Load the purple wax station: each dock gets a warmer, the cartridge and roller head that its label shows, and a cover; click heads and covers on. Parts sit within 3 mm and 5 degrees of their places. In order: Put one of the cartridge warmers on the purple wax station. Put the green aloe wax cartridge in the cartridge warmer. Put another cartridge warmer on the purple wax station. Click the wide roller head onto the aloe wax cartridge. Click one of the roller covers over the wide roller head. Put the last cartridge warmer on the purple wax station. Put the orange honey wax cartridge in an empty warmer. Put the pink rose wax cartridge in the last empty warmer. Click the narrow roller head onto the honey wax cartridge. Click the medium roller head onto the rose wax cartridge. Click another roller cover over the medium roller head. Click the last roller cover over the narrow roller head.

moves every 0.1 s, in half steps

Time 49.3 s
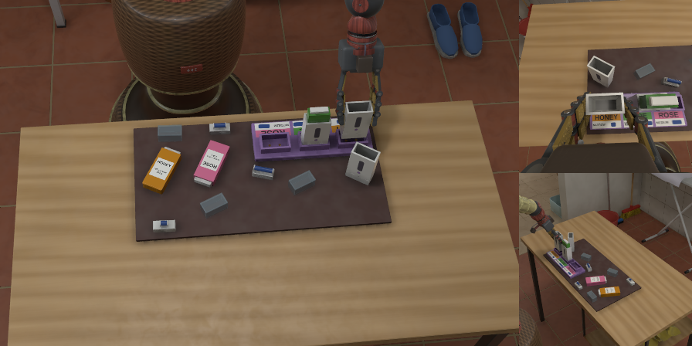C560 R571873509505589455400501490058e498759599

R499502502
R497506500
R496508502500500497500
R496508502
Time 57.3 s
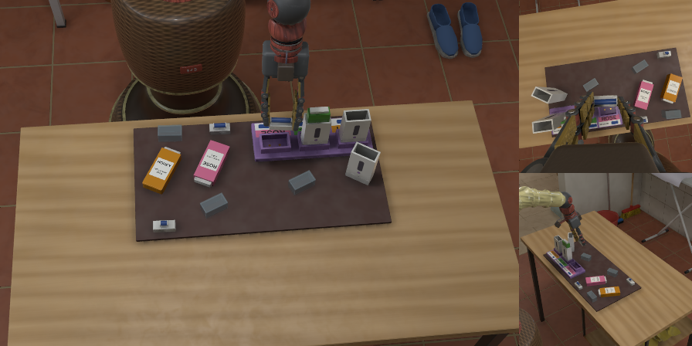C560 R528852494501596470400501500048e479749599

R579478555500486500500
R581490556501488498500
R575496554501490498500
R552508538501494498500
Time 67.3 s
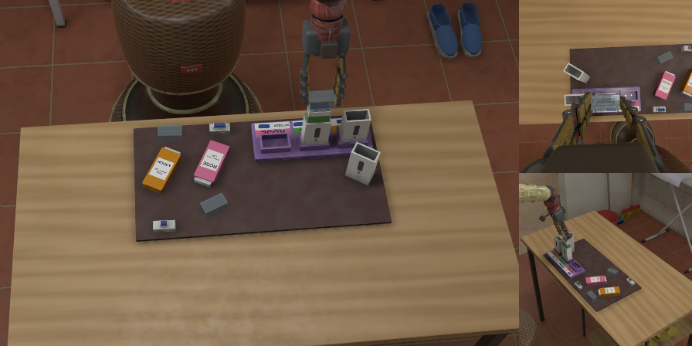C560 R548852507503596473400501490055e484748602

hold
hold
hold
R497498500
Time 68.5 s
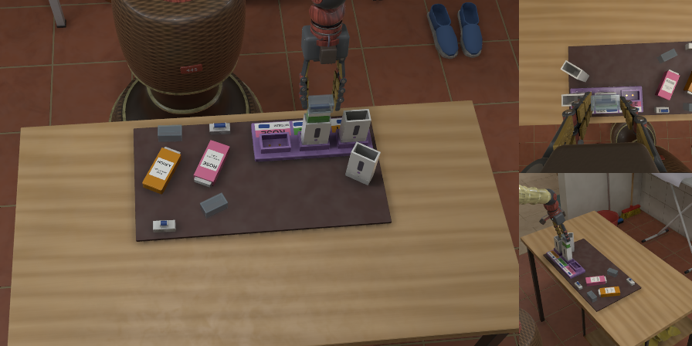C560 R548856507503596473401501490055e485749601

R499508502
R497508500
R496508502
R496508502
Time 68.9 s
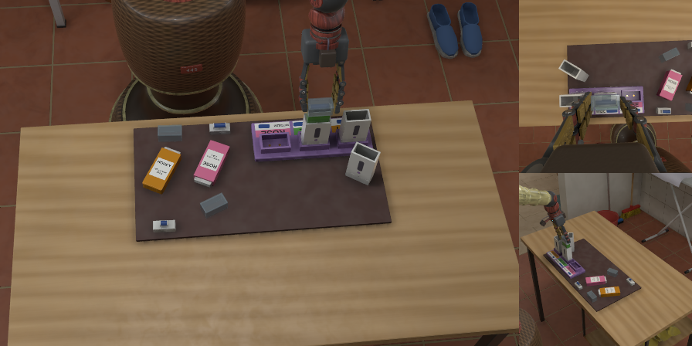C560 R548859507503596474401501490055e485749600

R497508503
R497508503
R496510505
R496516505
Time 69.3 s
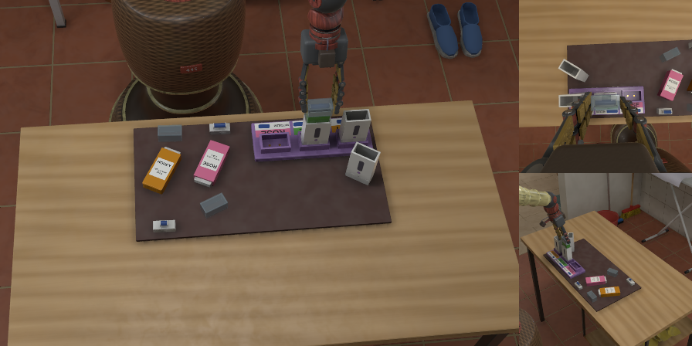C560 R548859507504596473401501490055e486749600

R495520503
R495524503
R495528503
R495530503
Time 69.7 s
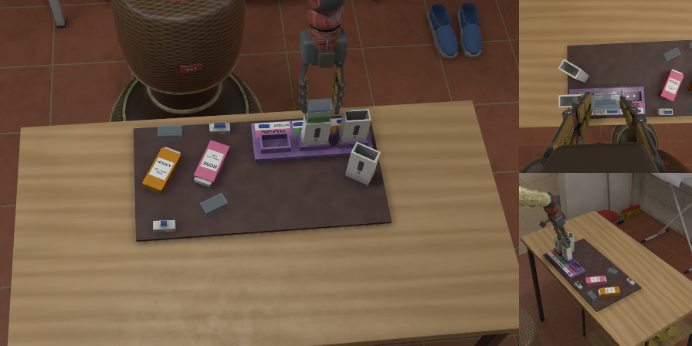C560 R548860507504596472401502490055e486750600

R497498500502500501500
hold
hold
R496498505
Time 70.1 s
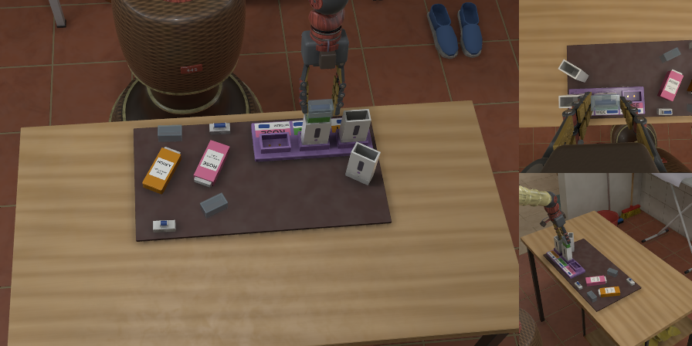C560 R548859507504596473401501490055e486750600

hold
hold
hold
R497498503501500498515
hold
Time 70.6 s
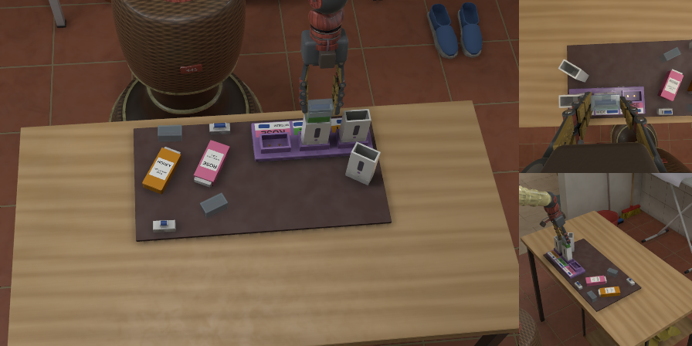C560 R548859507504596473401501490055e485750600

hold
R497498503502502501500
hold
R497498500500500500500
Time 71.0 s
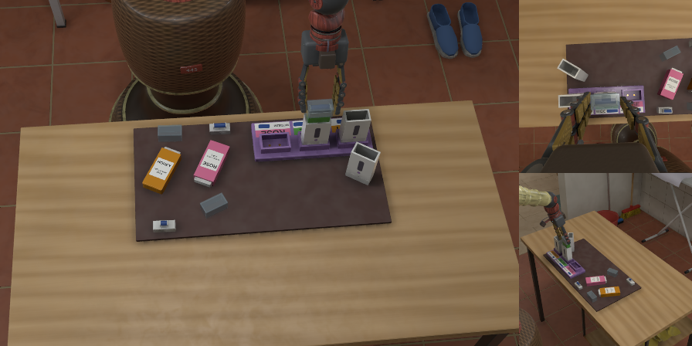C560 R548860507503596474400501491063e486750600

hold
hold
R496486505
R496466507
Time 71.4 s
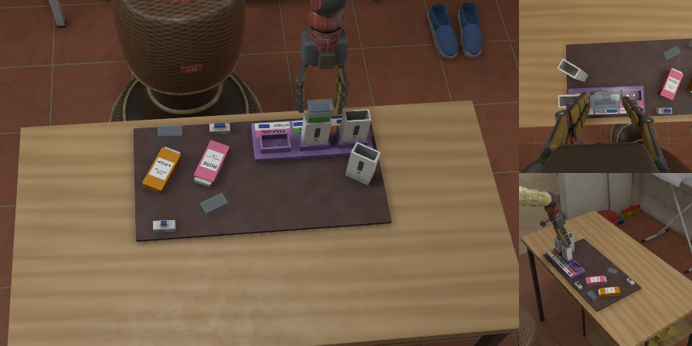C560 R548859507503596474400501491070e485749600

R504446508498502499513
R516438503497508500500
R537450489494516501500
R564480472492526501500
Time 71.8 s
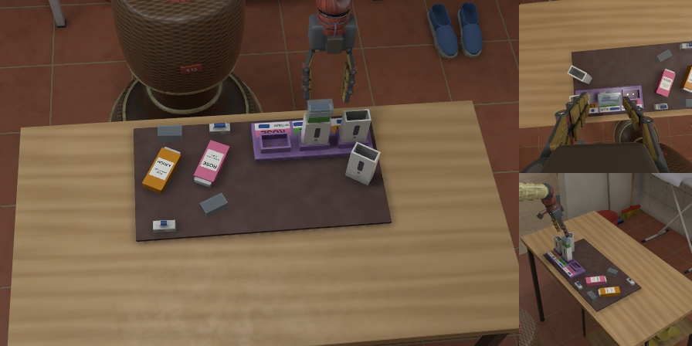C560 R552848507502596471400501497072e486748602

R581504461489534501500
R586512459487536503500
R578512465487534503500
R568518471486532501500
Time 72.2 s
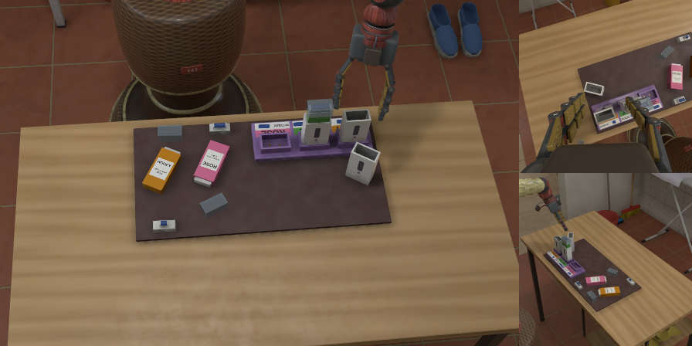C560 R570850499491593465403499522083e502756592

R553532476489530501500
R533552485490526502500
R514564493490522502500
R501564498492516501500
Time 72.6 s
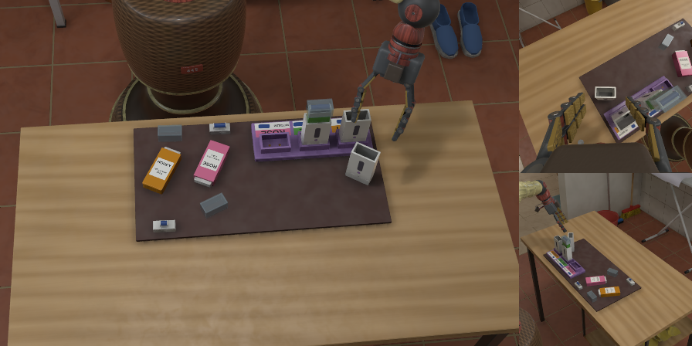C560 R579861495481590461409499542083e514766586

R497550503496510499500
R496532505
R497512503
R496502502
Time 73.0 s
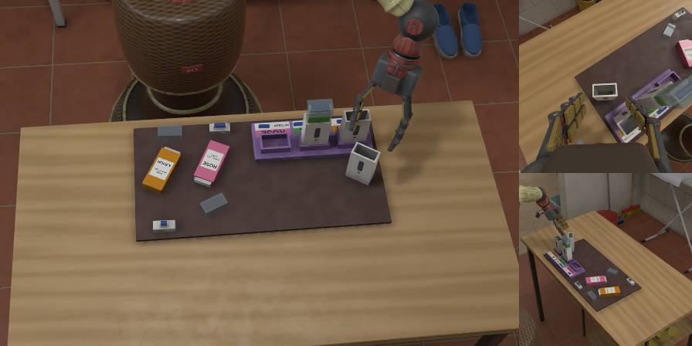C560 R579870495480590460411500546083e517769585

hold
hold
R499496502
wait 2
R495508496499500502500
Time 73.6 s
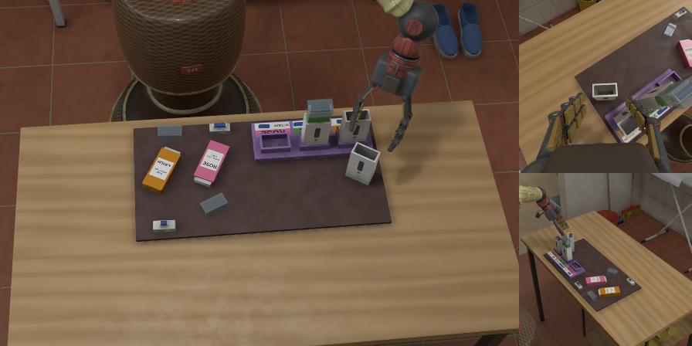C560 R579870495480590460411500546083e517769585

R492522488
R490536484
R490540481498498499500
R487538481
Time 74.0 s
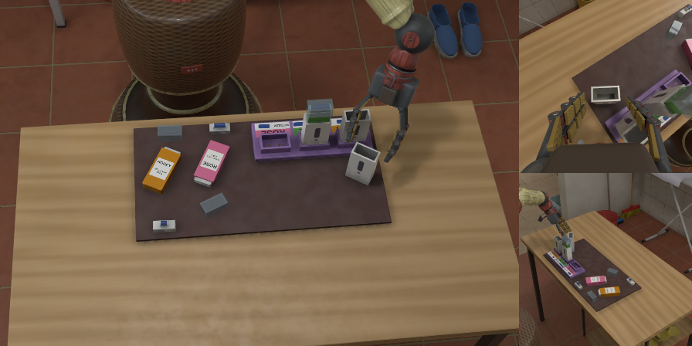C560 R578877491479589460411500546083e518773582

R486536483498500499466
R487534484
R492528488
R495514493
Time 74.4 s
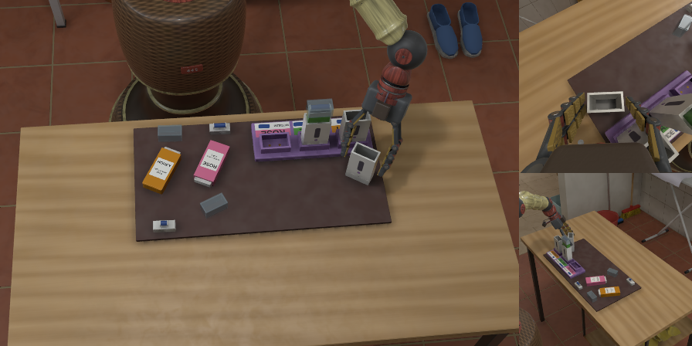C560 R576885487480589460411500546083e519777578

hold
hold
hold
hold
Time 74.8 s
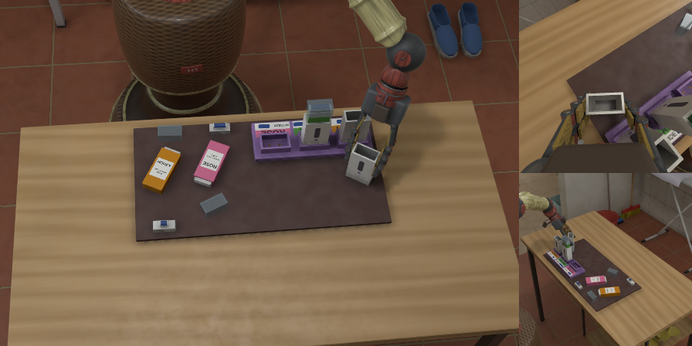C560 R575886487480589459411501546059e519777578

R497472500500498500500
R497444500
R496410502500494500500
R496394505500490500500
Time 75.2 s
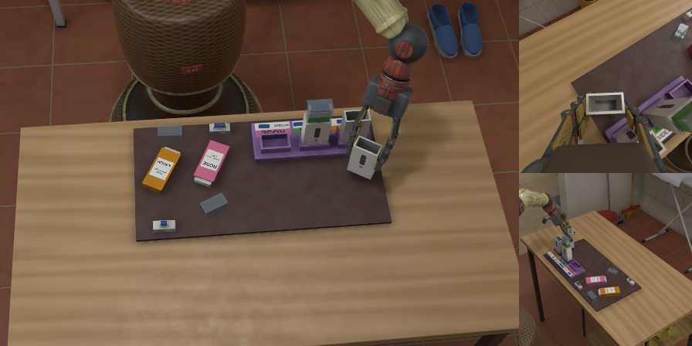C560 R575879487480589459410500544058e516772580

R499382502500488500500
R496384502500488500500
R489386501500486500500
R476390507500486500500
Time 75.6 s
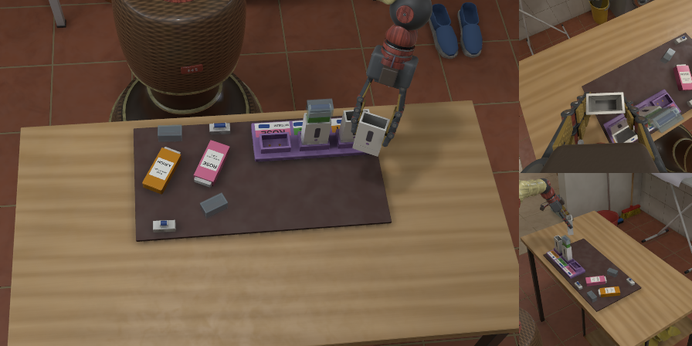C560 R575852487485589457406501534058e510762586

R456398516500486500500
R435412522500484500500
R416434529500482500500
R402454534502484501500
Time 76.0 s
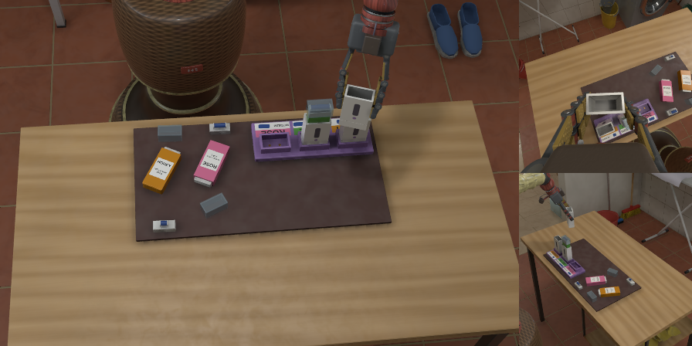C560 R562834491491589455402501522058e495751596

R397476537502484501500
R395492536502484501500
R397508537502484501500
R402520534500484503500
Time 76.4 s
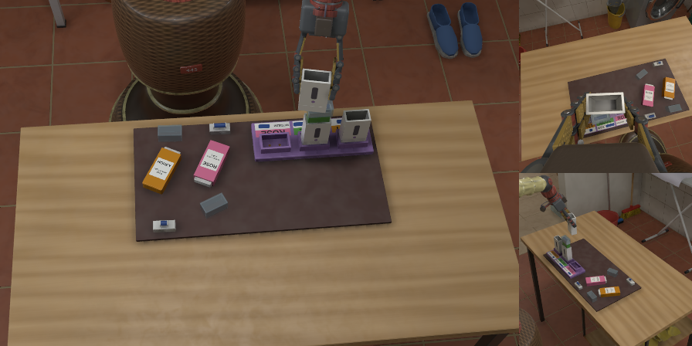C560 R540832499497589454400501509058e478744610

R419538529499486502500
R440554523500490500500
R463564514502490501500
R478568508502490501500
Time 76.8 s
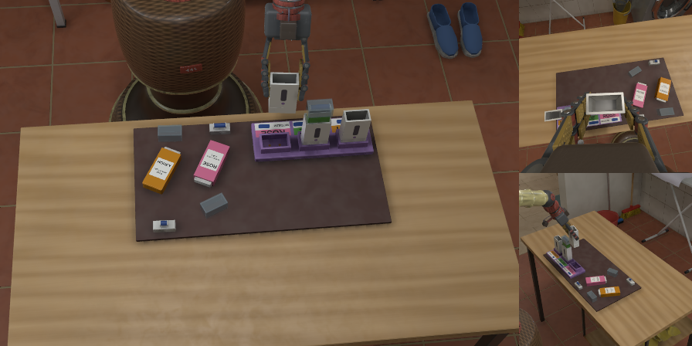C560 R526843504501589454400501500058e471743616

R488572505500492500500
R495572503500492500500
R496572505500492500500
R497572503500492500500
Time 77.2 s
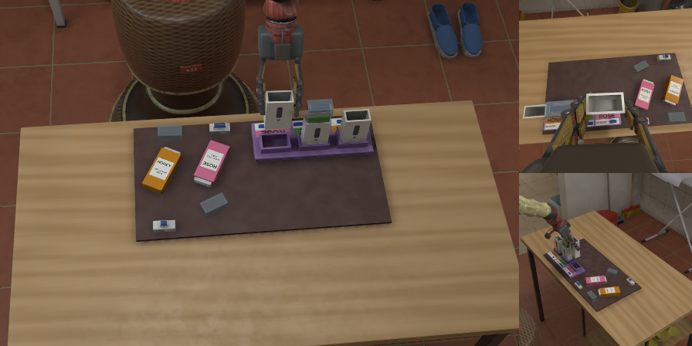C560 R525858504503589455400500494058e474746612

R497564503498494499500
R497554503498496499500
R497534503
R499516502
